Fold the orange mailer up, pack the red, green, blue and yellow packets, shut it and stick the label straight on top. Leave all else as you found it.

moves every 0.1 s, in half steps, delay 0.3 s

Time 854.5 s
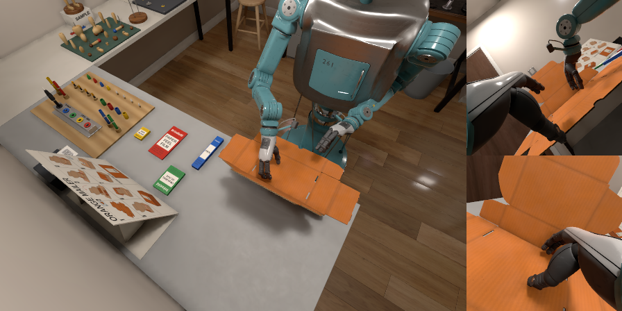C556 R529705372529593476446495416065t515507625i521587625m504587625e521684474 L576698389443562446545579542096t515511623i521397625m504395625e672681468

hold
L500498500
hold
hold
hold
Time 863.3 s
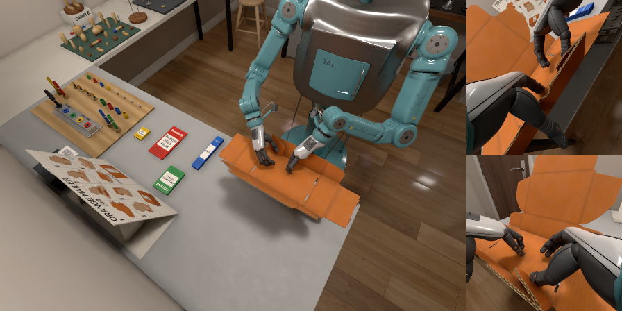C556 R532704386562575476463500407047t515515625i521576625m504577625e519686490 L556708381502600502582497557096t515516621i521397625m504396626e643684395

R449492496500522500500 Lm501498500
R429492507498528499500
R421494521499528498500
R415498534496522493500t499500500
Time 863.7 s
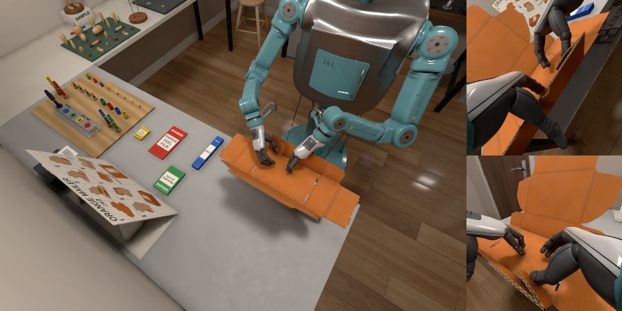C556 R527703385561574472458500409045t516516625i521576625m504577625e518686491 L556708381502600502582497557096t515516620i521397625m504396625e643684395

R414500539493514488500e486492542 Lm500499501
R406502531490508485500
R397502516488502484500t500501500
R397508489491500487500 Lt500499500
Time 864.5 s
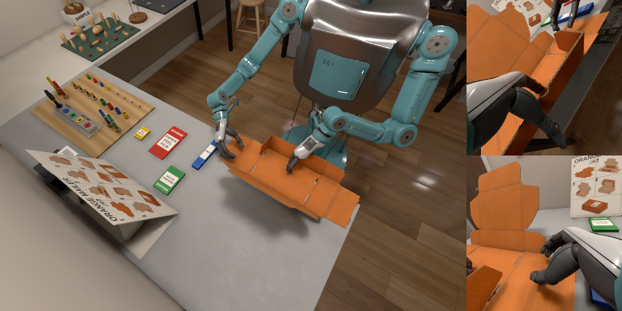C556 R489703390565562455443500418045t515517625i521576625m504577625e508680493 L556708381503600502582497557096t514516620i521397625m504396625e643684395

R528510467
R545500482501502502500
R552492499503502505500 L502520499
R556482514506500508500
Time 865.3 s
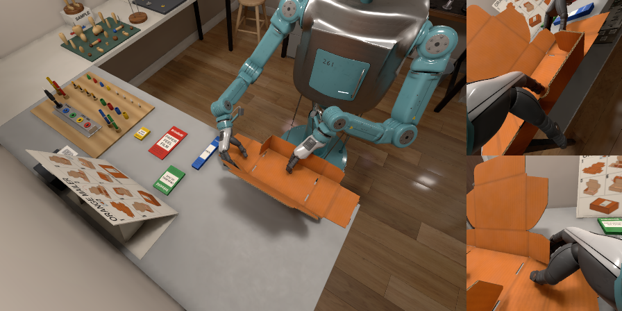C556 R500703384560567457442500418046t515517625i521578625m504577625e512682491 L556708381502600502582497557096t514516621i521397625m504396626e643684395

R560496472505524506500
R551504461502532501500i500498500
R541510453502536501500
R529516452500536500500e562516460
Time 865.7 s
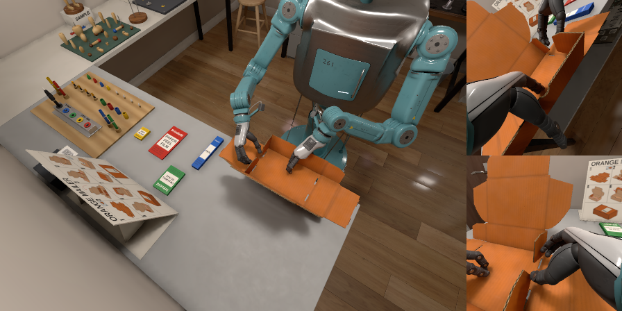C556 R514700382551574456435500424045t515517625i521577625m504577625e520687490 L556708381502600502582497557096t515516620i521397625m504396625e643684395

R520518454500534500500e542506464
R511518462500528500500e530500467
R506514471500522500500i500501500e522498473
R501508484e504498487
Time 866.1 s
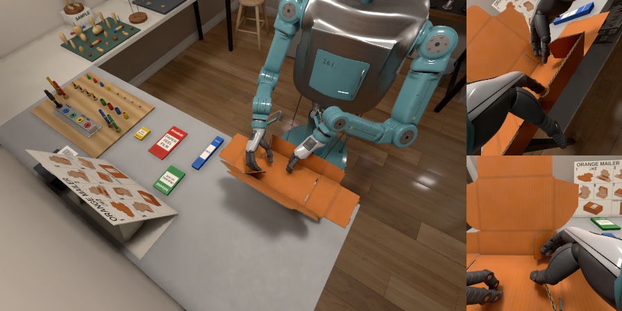C556 R521702373538574445418500443044t515517625i521576625m504577625e533690482 L556708381503600502582497557096t515516620i521397625m504396625e643684395

R499504496e485498500
R494496515500488500500e455494520 Lm500498501
R491488533500476500500e433488539
R490478543500468500500i501501501
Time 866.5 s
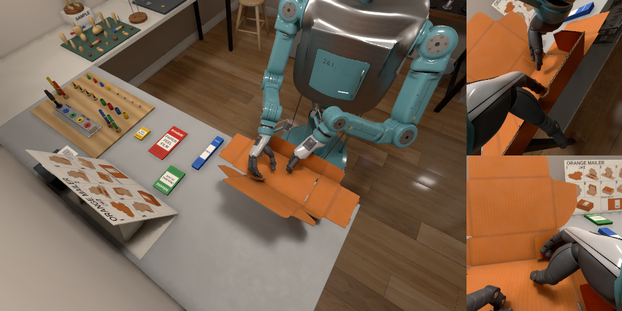C556 R521704369532574441412500452044t515517625i521576625m504577625e534690479 L556708381503600502582497557096t515516620i521397625m504396625e643684395

R491470545500462500500 Lt499500500
R493450538501462498500i500501500
R496432528501464498500 Lm501498502
R499432518500470500500
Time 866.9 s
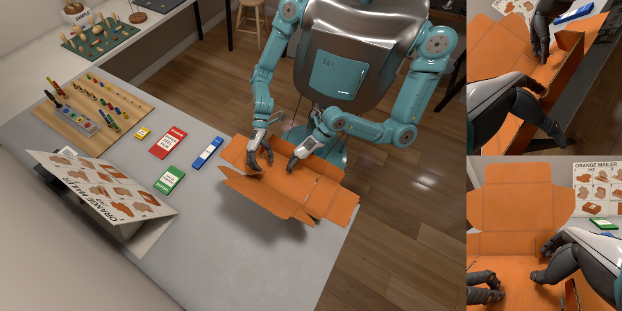C556 R520699378544574449425499434045t515517625i522577626m504577625e519686488 L556708381502600502582497557096t515516620i521397625m504396625e643684395

R499448512502476501500
R499470504 Lm501497501
R498490499501496498500i500499500
hold
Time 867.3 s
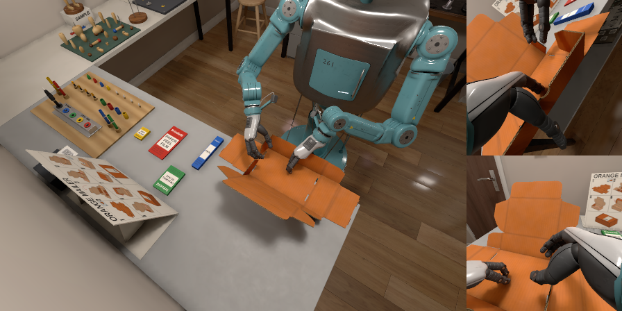C556 R521686383554575460441500419045t515517625i521577625m504577625e507679489 L556708381502600502582497557096t514516620i521397625m504396626e643684395

hold
Lm501497500
Lt500499501
Lm501496500
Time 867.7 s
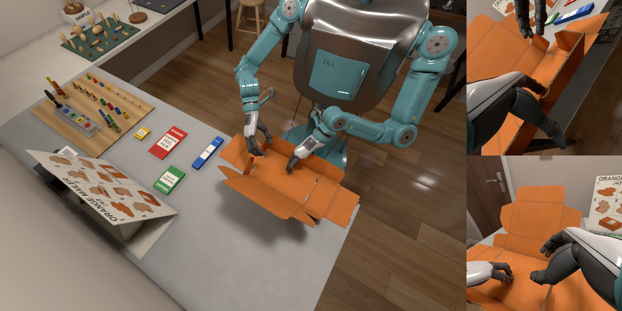C556 R521684383555574461442500418045t515517625i521577625m504577625e506678489 L556708381502600502582497557096t514516620i521397625m504396626e643684395

R497504497
hold
hold
hold
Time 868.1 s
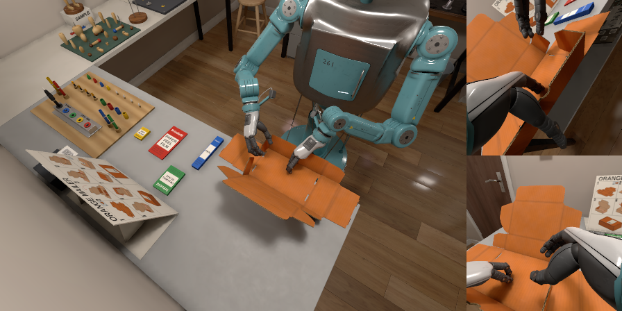C556 R520684383555574461442500418045t515517625i521577625m504577625e506678489 L556708381502600502582497557096t514515621i521397625m504396625e643684395

R490498520499500498500t500496500i500505500m500504501 Lt501500500
R479498544497500495500t500490500i500510500m500510501
R465498571494500492500t500486500i500514500m500514500
R455496589493500490500 Lt500499500
R453498599491500487500
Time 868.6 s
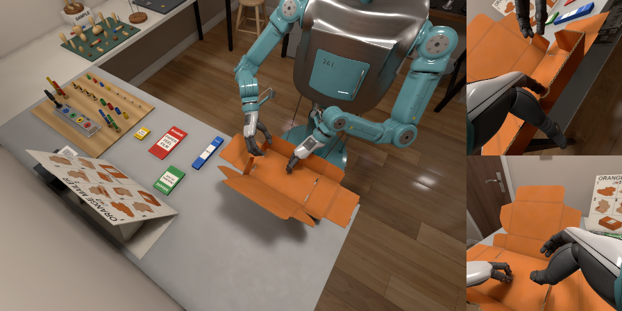C556 R519684386556573461442500418048t515515625i521579626m504579625e505678494 L556708381502600502582497557096t515516621i521397625m504396625e643684395

R453504599491502487500 Lt499499500
R456522593491506487500
R460540588489512486500
R461556584488516484500
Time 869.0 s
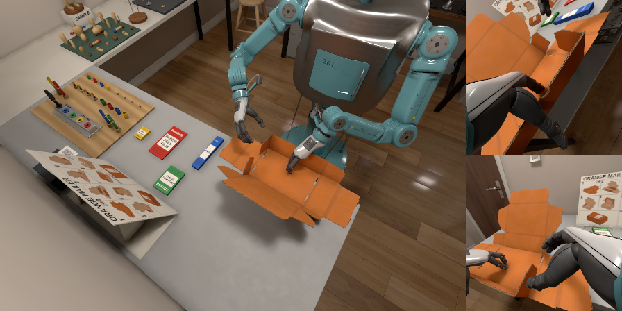C556 R510683405561566456442500419073t515503625i521591626m504591625e502672519 L556708381502600502582497557096t515517620i521397625m504395625e643684395

R461566583488518484500e568500574
R466574567490516485500e571520542
R471580550491510487500
R477588529491502489500
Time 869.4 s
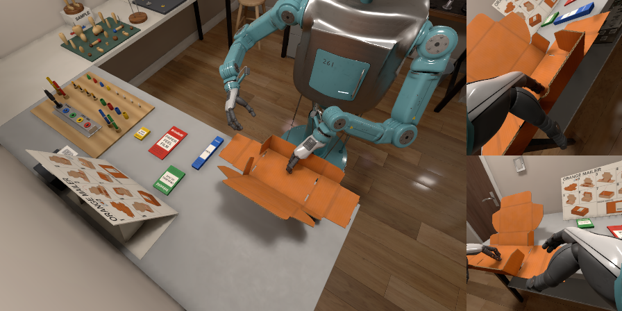C556 R502691424563556445435499424074t515503625i521591626m504592625e513668539 L556708381502600502582497557096t515516620i521397625m504395625e643684395

R484588512492496491500
R500572492493496494500 Lt499499500
R516550480497496497500
R533522472 Lm500497500
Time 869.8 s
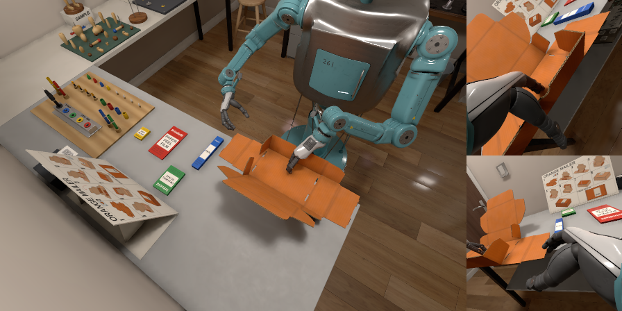C556 R496708433564545438430500428074t515502625i521591626m504592625e524676536 L556708381502600502582497557096t515516620i521397625m504395625e643684395

R541498468500498500500
R541474474500496500500 Lm500497501
R538458484500494500500
R535452481502492501500
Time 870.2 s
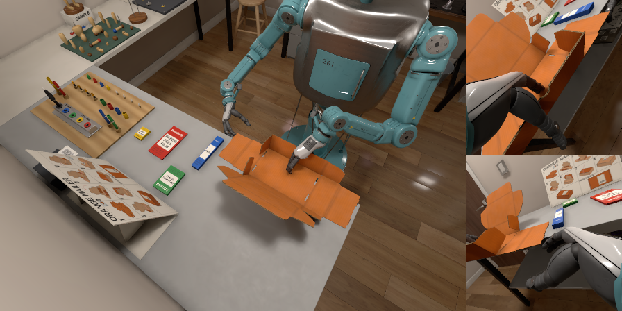C556 R501716429566542438432500427074t515502625i521591626m504592625e527681532 L556708381503600502582497557096t514516620i521397625m504395625e643684395

R533452472500490500500
R528456460499488498500
R527462451499486498500 Lm501497501
R523470442497484495500
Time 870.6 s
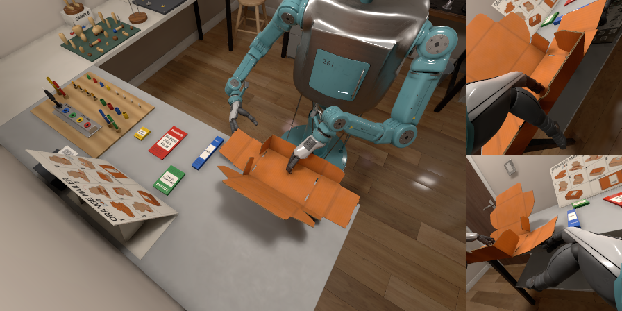C556 R509707425569543442436500424074t515502625i521591625m504592625e524678534 L556708381502600502582497557096t514516620i521397625m504395625e643684395

R516478436496484493500 Lt500500501
R507486431494488492500i501501500
R504496430494490492500
R493498429494494492500 Lm502499501
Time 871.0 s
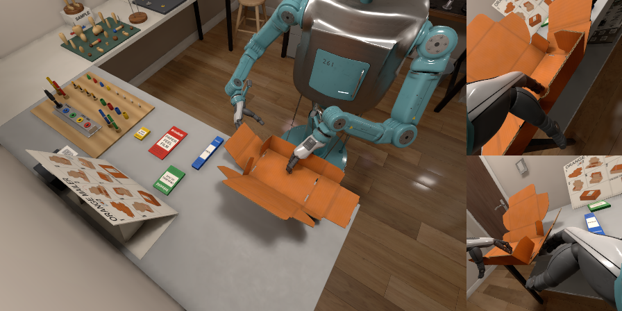C556 R515699415576539448444500417073t515502625i521590626m504592625e517679525 L556708381502600502582497557096t514516620i521397625m504395625e643684395

R487502432496496491500i501502500
R479502436500500492500i501503500 Lt501499500
R472502438506504493500 Lm502500501
R465504440508508494500i501502499 Lt501498500
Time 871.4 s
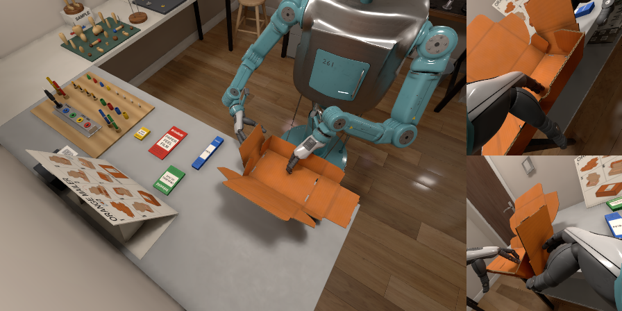C556 R515698401581532452449500414073t515502625i521590626m504592625e515683509 L556708381502600501582497557096t514516621i521397625m503394625e643684395

R463504439508508494500 Lt500498500
R463502439508506494500
R463500439507506492500 Lm502501501
R465498440507506492500i500501500
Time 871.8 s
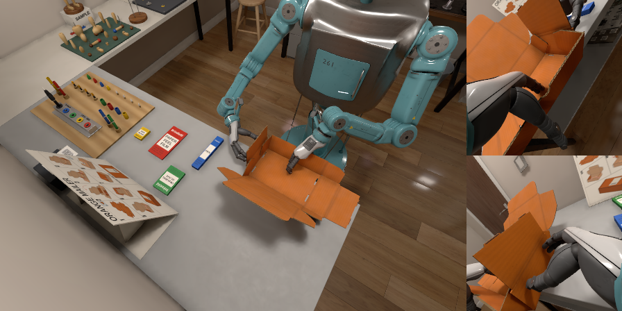C556 R509698388582530450447506416074t515502625i522592625m504592625e511683496 L556708381502600502582497557096t515516620i521397625m504394625e643684395

R465498442509504492500i499500501 Lm502502501
R470498452508504494500i499499501
R479500465 Lt499499501m502503501
R489502480502502499500
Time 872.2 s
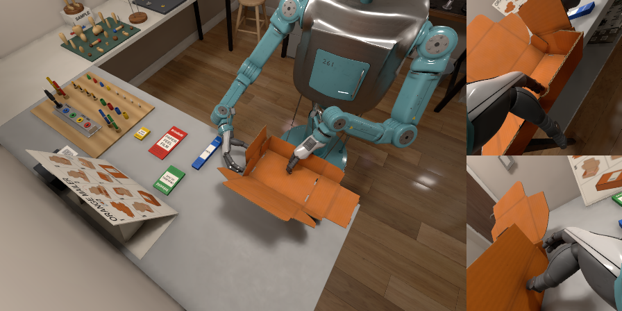C556 R501697375582527449444513418076t514501624i522593625m504592625e508679482 L556708381503600502582497557096t515516620i521397625m504394625e643684395

Lm502503501
Rt502502500 Lm502503501
hold
Lt500497501i500501500m501505501
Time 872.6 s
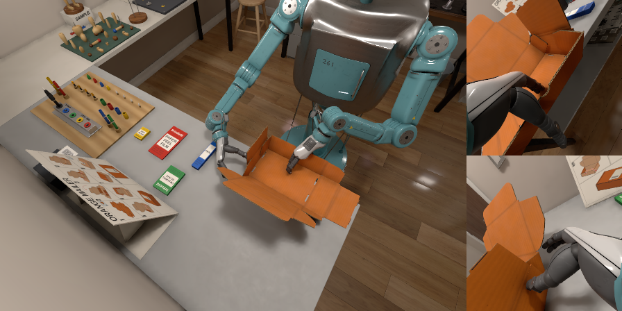C556 R498697369582527449444517419075t514501624i521592626m504592625e507676476 L556708381503600502582497558096t515515621i521397625m504394625e643684395

R499500496504496495500 L502518501t500496502i500507500m501510501
R500498492507490490500 L501518498i500510500m500514501
R504498487511484482500 L499518498t500496502m500514501
R506496485512478479500 L501518498i501508499m500514501
R508494488515478477500 L501518498m501513501
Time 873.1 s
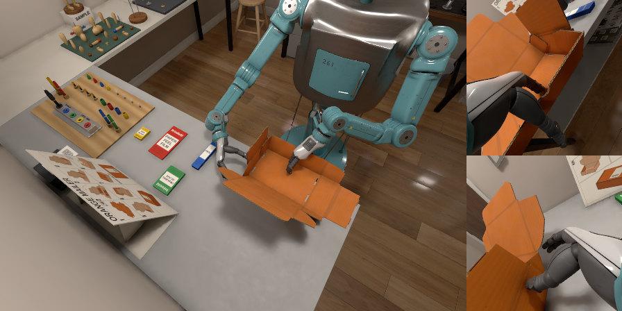C556 R498697369584525451446520418074t515502624i521592626m504592625e506675473 L555708381503600502582497558096t515513622i521402626m504395624e642684395

R510496495514480479500t502501500 L501518498m501507501
R512496508513488483500 L499518498m501507501
R518498518512494487500 L499520498m500507501
R519500526512496489500 L499520498m500507501
